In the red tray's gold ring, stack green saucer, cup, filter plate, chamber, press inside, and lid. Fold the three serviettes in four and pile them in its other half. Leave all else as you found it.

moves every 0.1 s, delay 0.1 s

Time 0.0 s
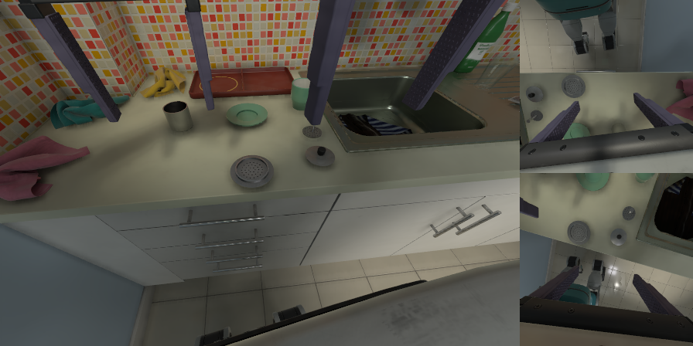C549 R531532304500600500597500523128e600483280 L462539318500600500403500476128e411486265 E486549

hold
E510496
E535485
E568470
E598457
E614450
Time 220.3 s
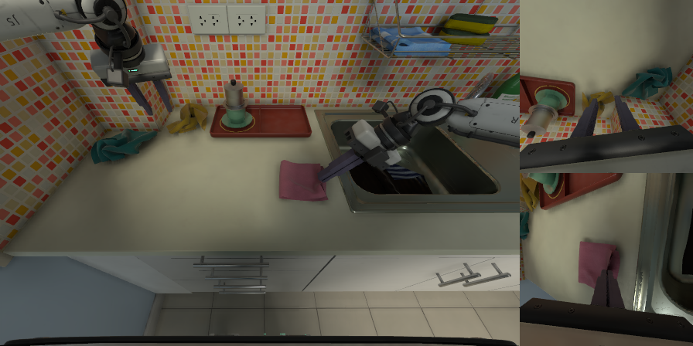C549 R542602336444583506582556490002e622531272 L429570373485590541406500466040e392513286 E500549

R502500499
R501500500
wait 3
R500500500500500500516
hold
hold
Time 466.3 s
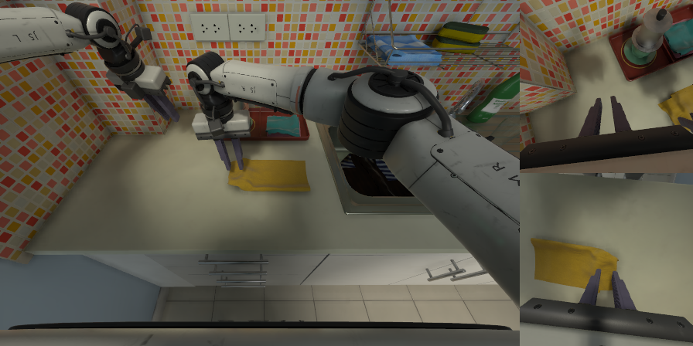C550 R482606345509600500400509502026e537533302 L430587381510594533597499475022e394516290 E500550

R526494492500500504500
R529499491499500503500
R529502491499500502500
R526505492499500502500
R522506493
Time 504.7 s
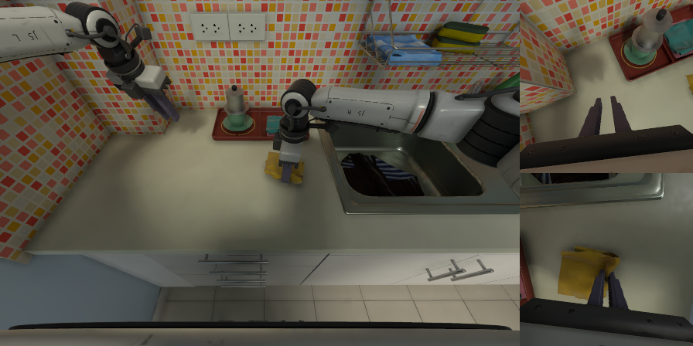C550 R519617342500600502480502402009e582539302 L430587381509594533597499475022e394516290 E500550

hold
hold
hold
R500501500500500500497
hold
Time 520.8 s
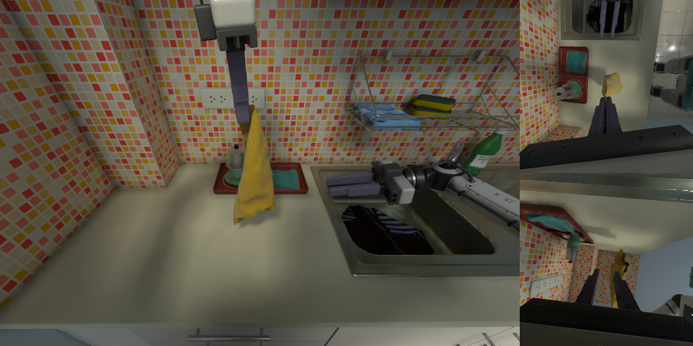C535 R546584351403522512488500401034e618564269 L491533340505599516520514403002e433490284 E500535

hold
hold
hold
hold
hold
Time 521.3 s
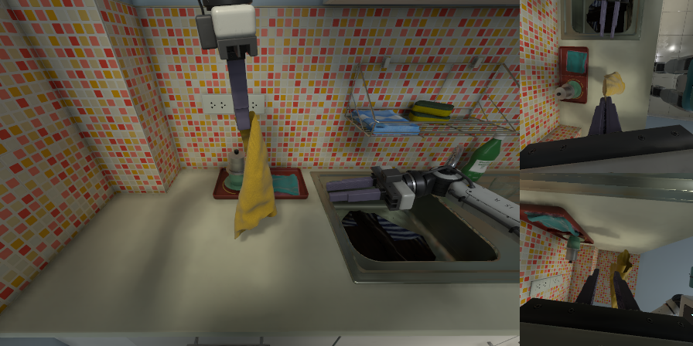C534 R546584351403522512488500401034e618564268 L491533340505599516520514403002e433490284 E500534

hold
hold
hold
hold
hold
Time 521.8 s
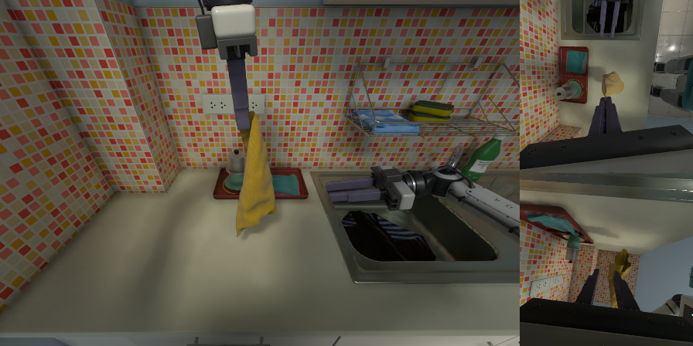C534 R546584351403522512488500401034e618564268 L491533340505599516520514403002e433490284 E500534

hold
hold
hold
hold
hold
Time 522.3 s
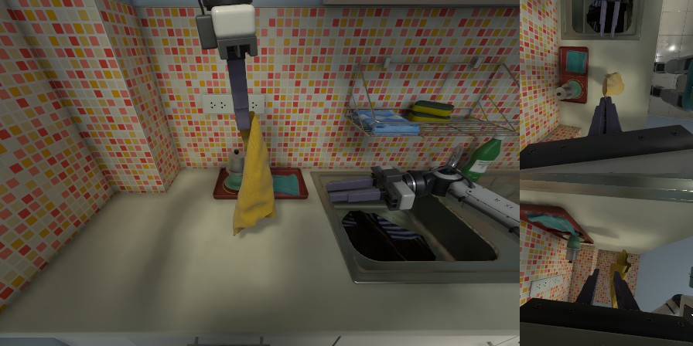C534 R546584351403522512488500401034e618564268 L491533340505599516520514403002e433490284 E500534

hold
hold
hold
hold
hold
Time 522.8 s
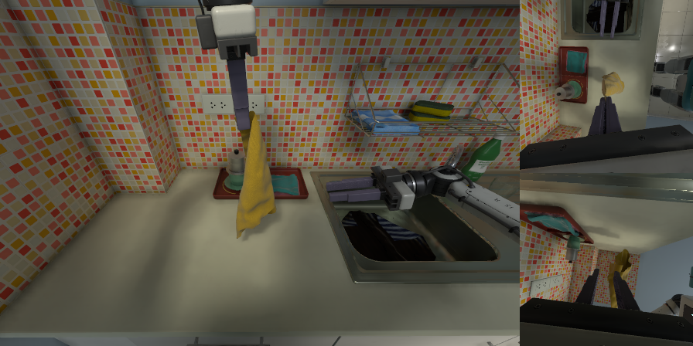C534 R546584351403522512488500401034e618564268 L491533340505599516520514403002e433490284 E500534

hold
hold
hold
hold
hold
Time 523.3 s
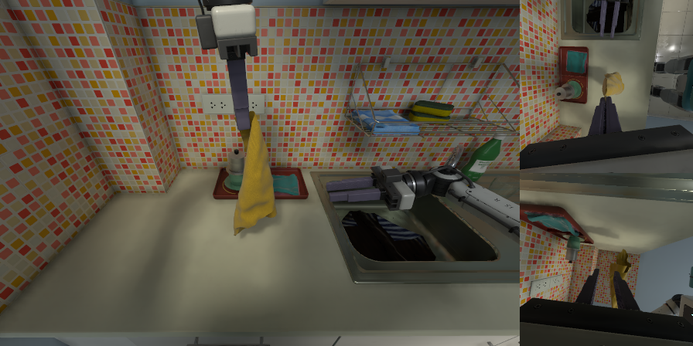C534 R546584351403522512488500401034e618564268 L491533340505599516520514403002e433490284 E500534

hold
hold
hold
hold
hold
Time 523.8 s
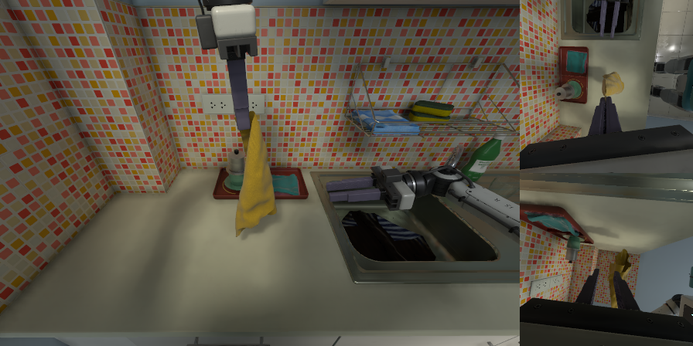C534 R546584351403522512488500401034e618564268 L491533340505599516520514403002e433490284 E500534

hold
hold
hold
hold
hold
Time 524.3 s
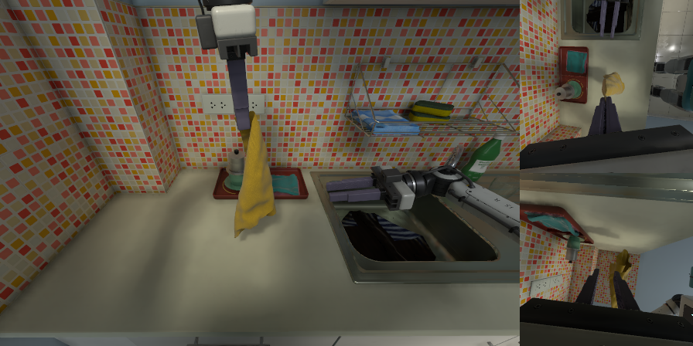C534 R546584351403522512488500401034e618564268 L491533340505599516520514403002e433490284 E500534

hold
hold
hold
hold
hold
hold
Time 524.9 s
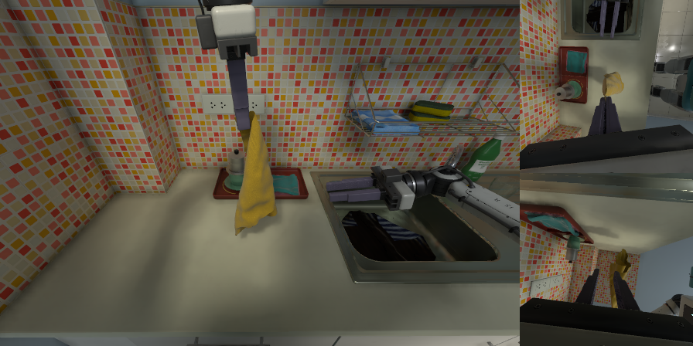C534 R546584351403522512488500401034e618564268 L491533340505599516520514403002e433490284 E500534

hold
hold
hold
hold
hold
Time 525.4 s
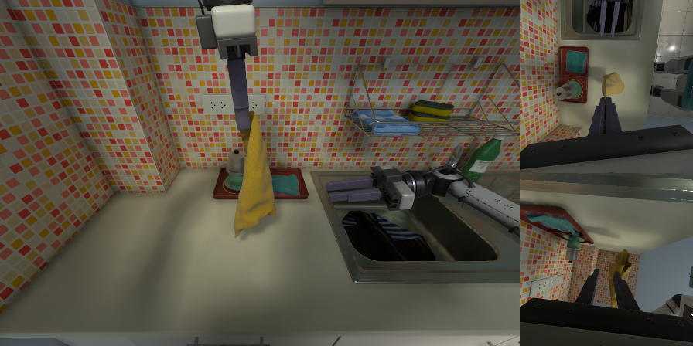C534 R546584351403522512488500401034e618564268 L491533340505599516520514403002e433490284 E500534

L500500500500498500500
L500500500500496500500
L500500500500494499500
L500500500499491499500
L499500500499488499500
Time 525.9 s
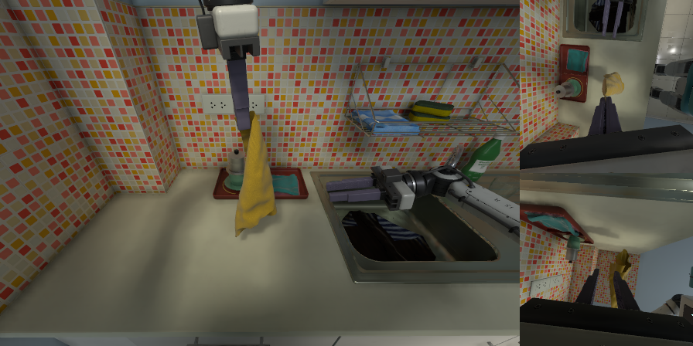C534 R546584351403522512488500401034e618564268 L491533340505599516526514404002e433490284 E500534

L500500500499487499500
L500499499499485498500e503495496
L500499499499482498500
L500499499500481498500
L500500500499482498500
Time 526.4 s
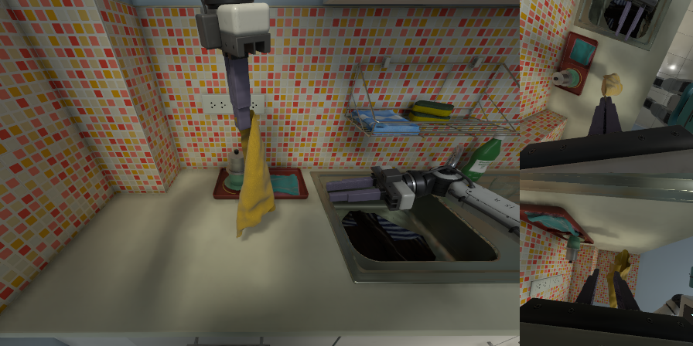C534 R546584351403522512488500401034e618564268 L491533340504599515551511415002e435488283 E500534

L499500500499482498500
L500500499499482498500
L501499499499482499500
L500499499499482499500
L500500500499482498500
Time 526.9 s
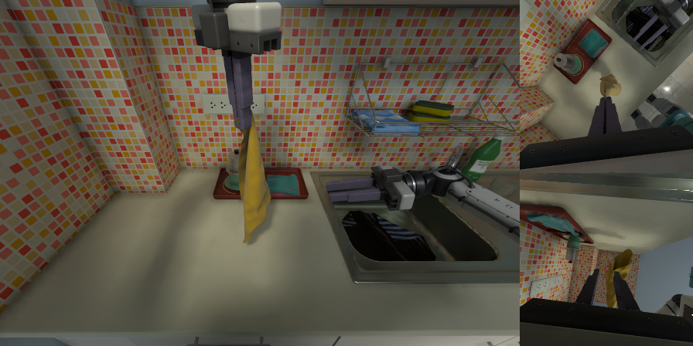C534 R546584351403522512488500401034e618564268 L491533340502599514578507438002e437487282 E500534

L500500499499482498500
L500500499499482498500
L500499499499482498500
L500499500499482498500
L500500499499482498500
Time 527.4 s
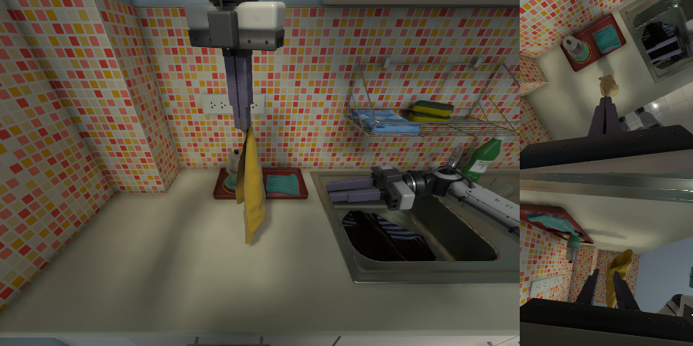C534 R546584351403522512488500401034e618564268 L491532339501599512595503468002e438487281 E500534

L500500499499482498500
L500500499499482499500
L500500499499482499500
L500500500500482498500e503496496
L499500500500482498500
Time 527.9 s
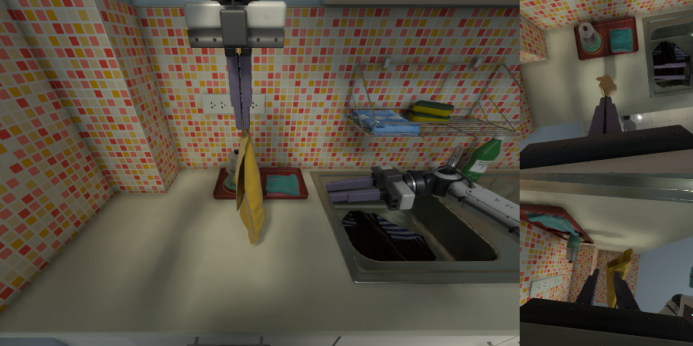C534 R546584351403522512488500401034e618564268 L491532339500599511600500503002e440486281 E500534

L500500499499482498500
L501500499499482498500
L500500499500482498500
L499499500500482499500
L500499500499481498500
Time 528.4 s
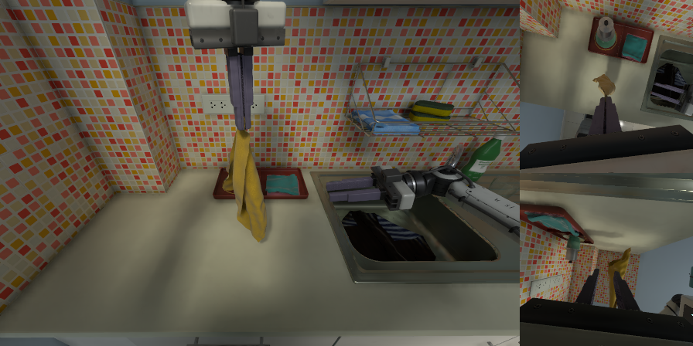C534 R546584351403522512488500401034e618564268 L491533339500600510593496537002e441485279 E500534

L501500499499481498500
L500500499500482498500
L500500499500482498500
L500500499499482498500
L500500500499484499500
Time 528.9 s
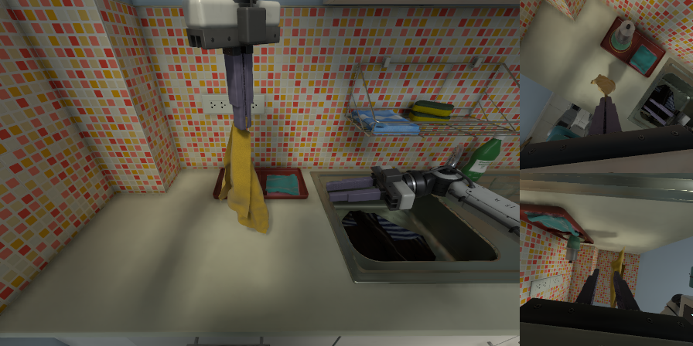C534 R546584351403522512488500401034e618564268 L491532338500600509573494568002e442484278 E500534

L500500500499486499500
L500500499500488499500
L500500499500490499500
L500500500500493499500
L500500500500496500500
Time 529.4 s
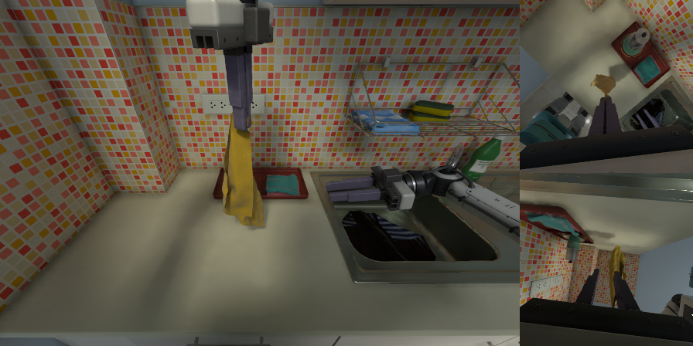C534 R546584351403522512488500401034e618564268 L491532338501600508553493584002e443483278 E500534

L500500500500498500500
hold
hold
hold
hold
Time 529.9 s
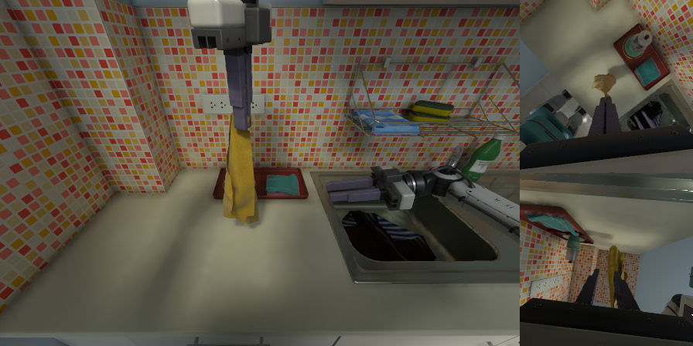C534 R546584351403522512488500401034e618564268 L491532338501600508550493586002e443483278 E500534

hold
hold
hold
hold
hold
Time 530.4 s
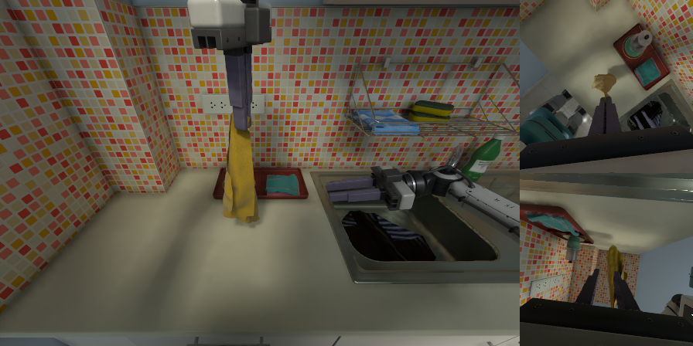C534 R546584351403522512488500401034e618564268 L491532338501600508550493586002e443483278 E500534

hold
hold
hold
hold
hold
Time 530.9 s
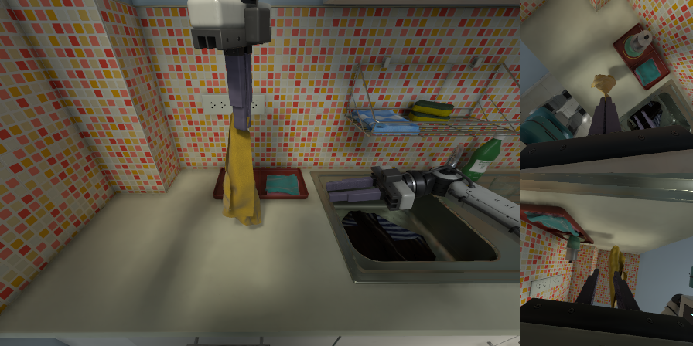C534 R546584351403522512488500401034e618564268 L491532338501600508550493586002e443483278 E500534

hold
hold
hold
hold
hold
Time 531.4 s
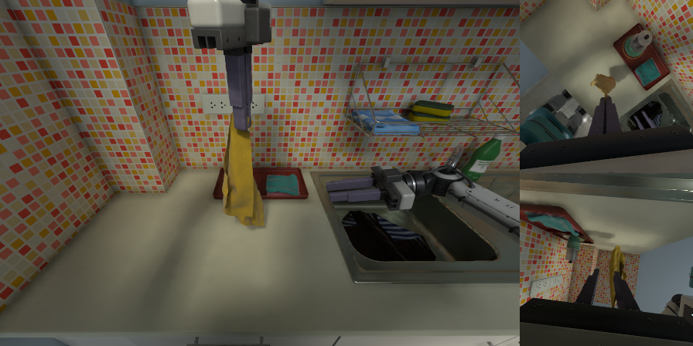C534 R546584351403522512488500401034e618564268 L491532338501600508550493586002e443483278 E500534

hold
hold
L500500500499499499500
L500500501498499497500
L501500502498499495500
L501500503497498493500
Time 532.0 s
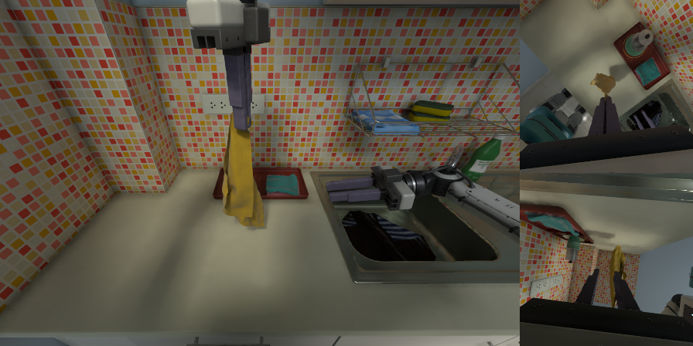C534 R546584351403522512488500401034e618564268 L491532338502600507549493587002e442484278 E500534

L501500503496497491500
L502499504496496489500
L502499505495496488500e488505506
L502499505494496487500
L503499505494495486500
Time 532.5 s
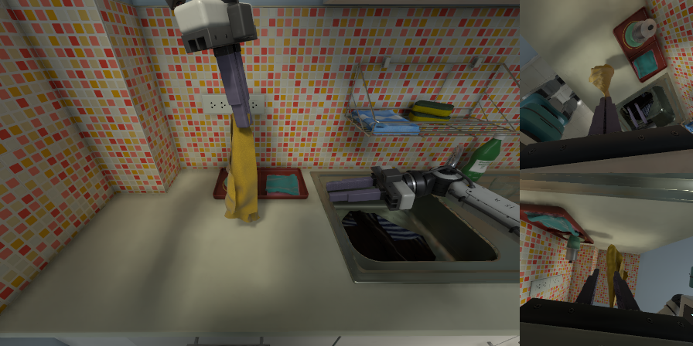C534 R546584351403522512488500401034e618564268 L492532340520598500543492590002e437487281 E500534

L503499505494495485500
L503498504494496485500
L503498504494496485500
L503498504494496486500
L502499503495496486500
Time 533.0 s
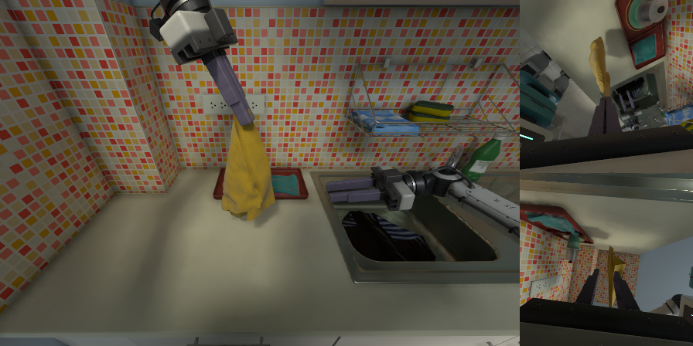C534 R546585351403522512488500401034e618564268 L494531343547588491533492594002e427493286 E500534

L503499503495496485500
L503499502495497485500
L502499502495497485500
L502499503495497485500
L502498502495497486500
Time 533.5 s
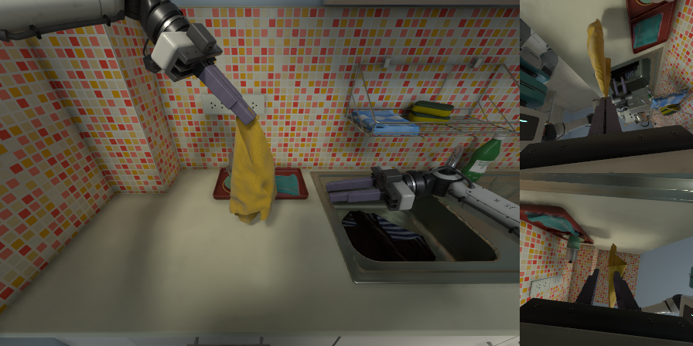C534 R546585351403522512488500401034e618564268 L495531344570570487524494597002e415500287 E500534

L502499502496497488500
L501499502497498490500
L501499501497499492500
L501499501498499494500
L501499501499499496500
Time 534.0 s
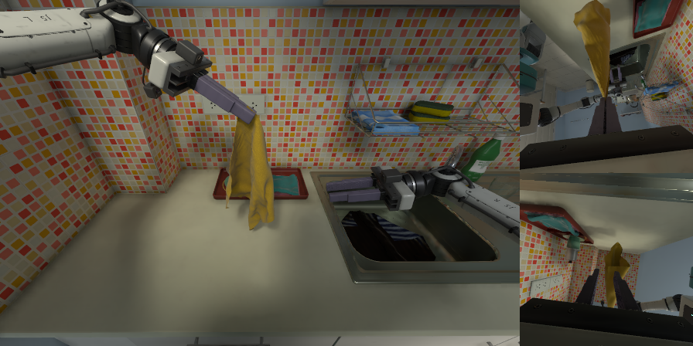C534 R546584351403522512488500401034e618564268 L496530345584553486519497598002e407507288 E500534

hold
hold
hold
hold
hold
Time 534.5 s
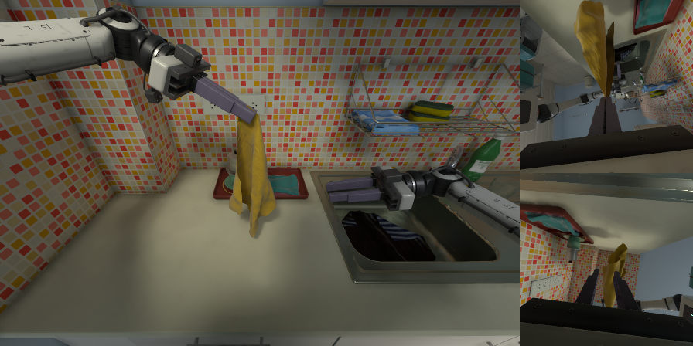C534 R546584351403522512488500401034e618564268 L496530345586549486518497598002e406509288 E500534

hold
hold
hold
hold
hold
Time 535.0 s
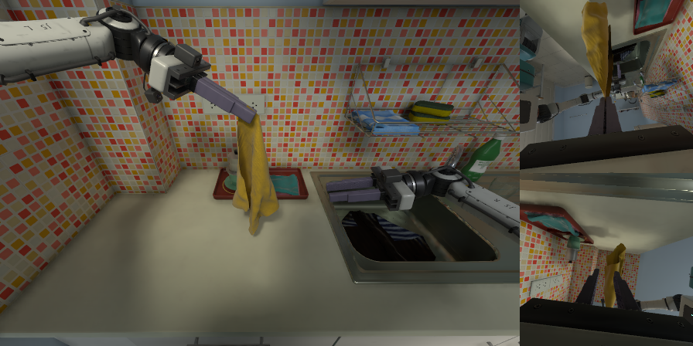C534 R546584351403522512488500401034e618564268 L496530345586550486518497598002e406509288 E500534

hold
hold
hold
hold
hold
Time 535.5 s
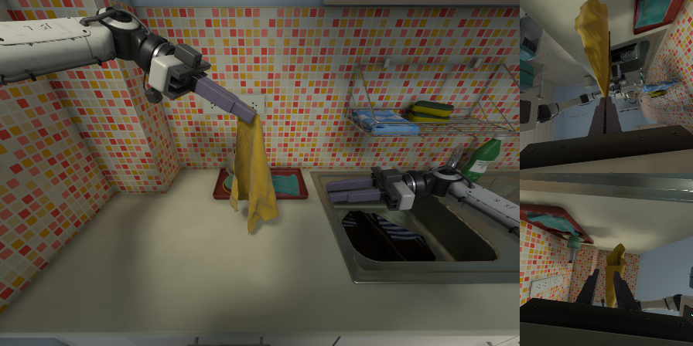C534 R546584351403522512488500401034e618564268 L496530345586550486518497598002e406509288 E500534

hold
hold
hold
hold
hold
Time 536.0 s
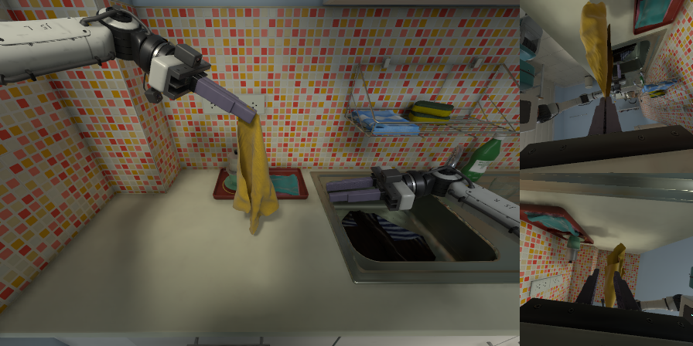C534 R546584351403522512488500401034e618564268 L496530345586550486518497598002e406509288 E500534

hold
hold
hold
hold
hold
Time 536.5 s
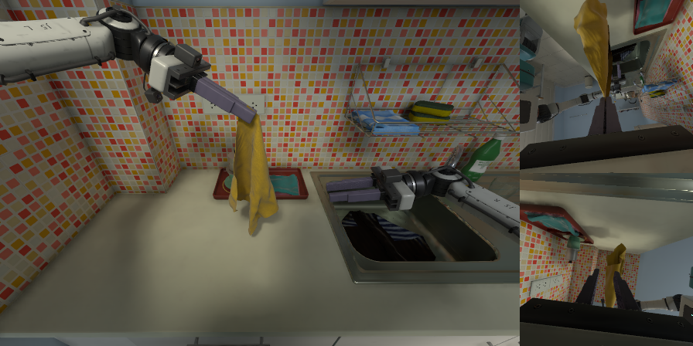C534 R546584351403522512488500401034e618564268 L496530345586550486518497598002e406509288 E500534

hold
hold
hold
hold
hold
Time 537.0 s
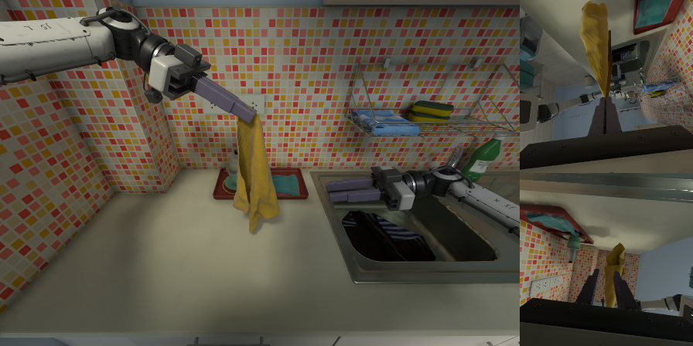C534 R546584351403522512488500401034e618564268 L496530345586550486518497598002e406509288 E500534

hold
hold
hold
hold
hold
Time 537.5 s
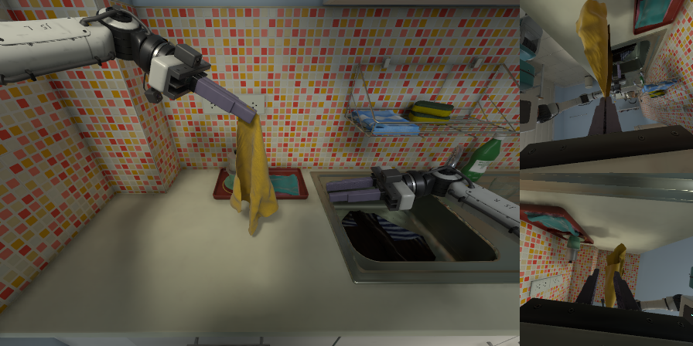C534 R546584351403522512488500401034e618564268 L496530345586550486518497598002e406509288 E500534

hold
hold
hold
hold
hold
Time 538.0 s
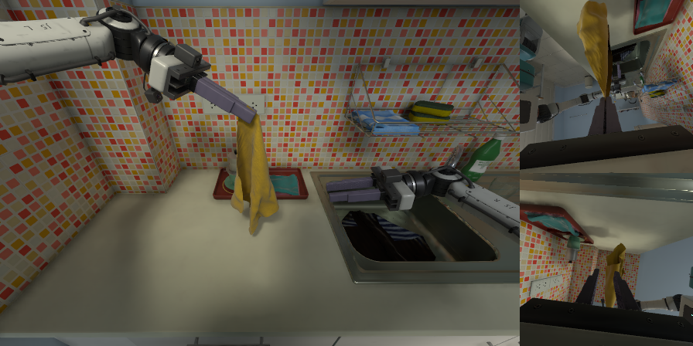C534 R546584351403522512488500401034e618564268 L496530345586550486518497598002e406509288 E500534

hold
hold
hold
hold
hold
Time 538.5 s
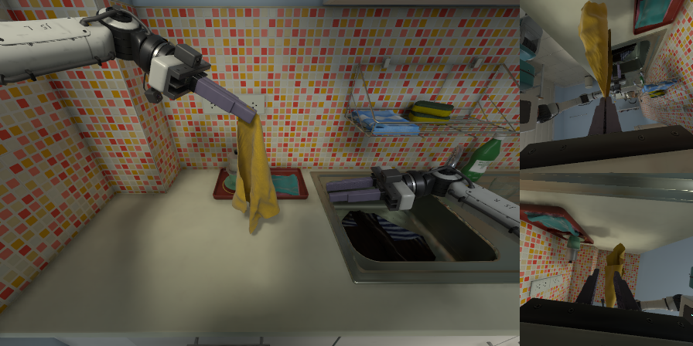C534 R546584351403522512488500401034e618564268 L496530345586550486518497598002e406509288 E500534

hold
hold
hold
hold
hold
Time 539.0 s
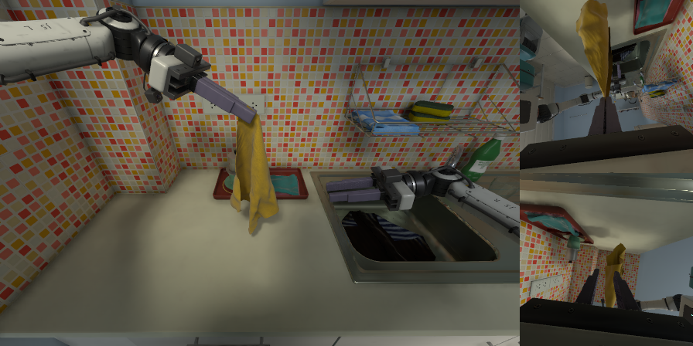C534 R546584351403522512488500401034e618564268 L496530345586550486518497598002e406509288 E500534

hold
hold
hold
hold
hold
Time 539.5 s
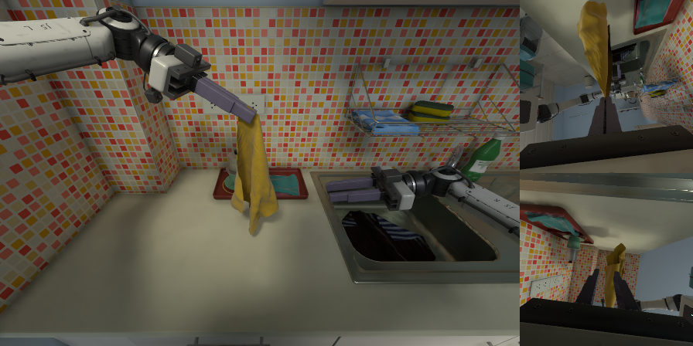C534 R546584351403522512488500401034e618564268 L496530345586550486518497598002e406509288 E500534

hold
hold
hold
hold
hold
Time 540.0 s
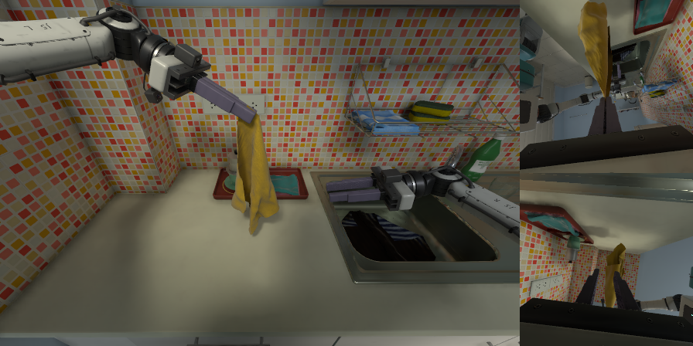C534 R546584351403522512488500401034e618564268 L496530345586550486518497598002e406509288 E500534

hold
hold
hold
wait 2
R499500499500500500496 L500500501500499500500
R497499499500501501500 L500500502500497499500
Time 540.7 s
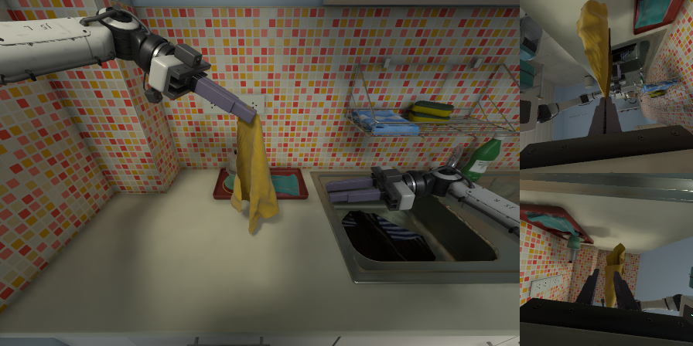C534 R546584351403522512488500401034e618564268 L496530345586550486518497598002e406509288 E500534

R494499498 L500500504500496498500
R492499497500502501500 L500500505500495498500
R491499496501502501500 L501501507500493498500
R489499495501503502500 L501500508500491497500
R487499494500503502500 L501500509500489496500e487498491
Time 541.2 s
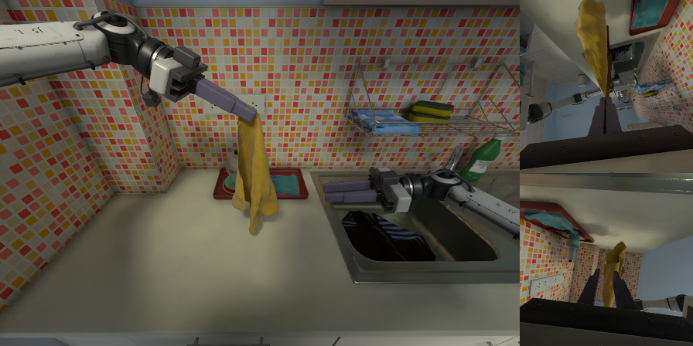C534 R543584350403521515485500401030e620565266 L496530348588547493509497599002e402509287 E500534

R485498493500503502500 L500500511500488496500e488498491
R485498493501504503500 L500500512500489496500e489500492
R485498493501504503500 L501501511500489496500e490500493
R485499493501504502500 L501501511500488495500
R485499493500504502500 L500500511500488495500
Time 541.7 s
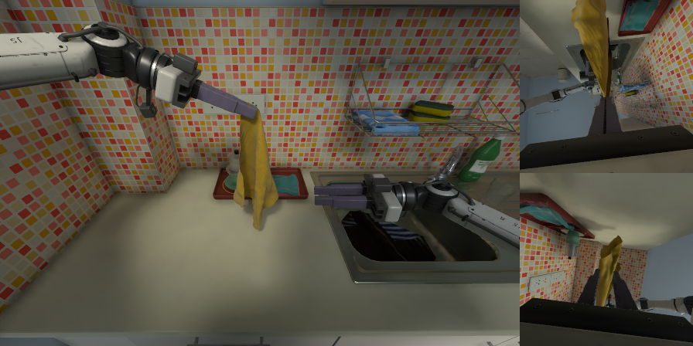C534 R535583346404516522478501402030e623566260 L497530354591540512488497599002e396508282 E500534

R485498493500503503500 L499500511500488496500
R486498494501503503500 L500501511500488496500
R487499494501503502500 L500501511500490496500
R488499494500503502500 L500500509500491497500
R490499495500503502500 L499500507500492498500
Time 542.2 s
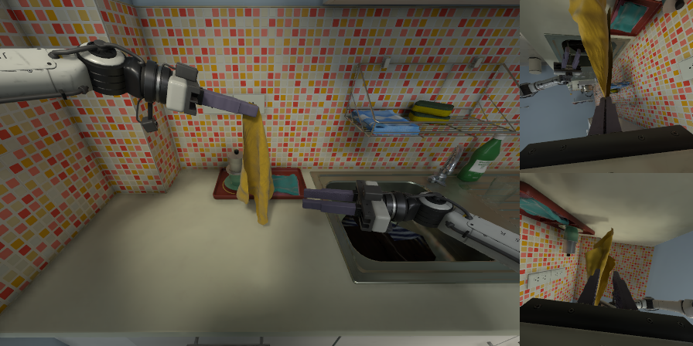C534 R527582343405512528472501404030e624568257 L497531360589532532467499594002e391509279 E500534

R492499496 L499500506500494498500
R494499497500501501500 L500500505500496498500
R496500499 L500501503500497499500
hold
hold
